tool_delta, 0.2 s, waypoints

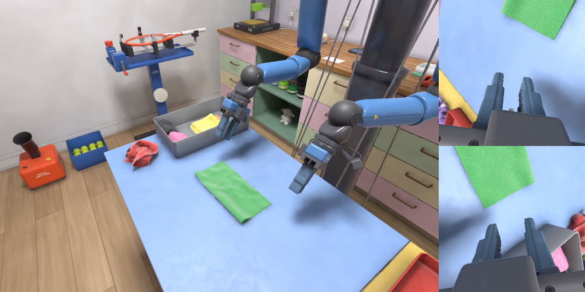R -1 498 702, -45 82 -36, -75 -56 -34, 32. L 195 495 443, -50 78 -38, 50 62 61, 22. Base. Camera 607, -2 62 79, 100 3 0

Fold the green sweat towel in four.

R509513488513495528509 L488487483496501482504 B500500500
